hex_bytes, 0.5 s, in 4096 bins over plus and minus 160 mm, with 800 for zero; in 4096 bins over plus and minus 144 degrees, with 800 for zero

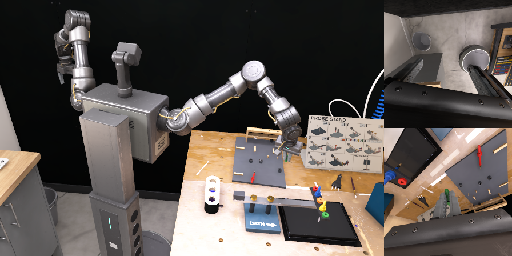R 465 848 1163, 19 94 30, -84 0 54, 9. L -714 738 1724, 0 100 0, 92 0 -39, 110. Base. Camera 1083, 1 51 86, 100 -2 0

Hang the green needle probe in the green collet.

8AD5C85AA8CF8636E4F0C800800800800800800000800800800
